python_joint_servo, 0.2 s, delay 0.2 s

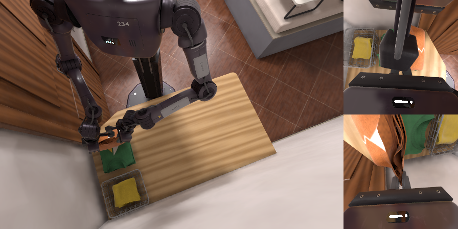R joints 10 17 -38 95 34 -86 -110, 507 -174 192, 31 -23 -92, 88 43 18, 7. L joints 27 25 -63 97 -33 -46 36, 449 -56 190, 37 -42 -83, -88 -43 -18, 8. Torso joints 940. Base. Camera 545 227 1159, -26 -2 -96, -11 99 1
right.servo_j([0.175, 0.295, -0.660, 1.655, 0.590, -1.494, -1.927])
right.gripper.move(0.007)
left.servo_j([0.467, 0.444, -1.095, 1.694, -0.580, -0.796, 0.631])
left.gripper.move(0.008)
torso.move(0.940)
base.move(0.000, 0.000, 0.000)

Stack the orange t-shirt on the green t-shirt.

right.servo_j([0.249, 0.221, -0.660, 1.498, 0.550, -1.489, -1.923])
right.gripper.move(0.005)
left.servo_j([0.482, 0.426, -1.052, 1.586, -0.640, -0.698, 0.633])
left.gripper.move(0.005)
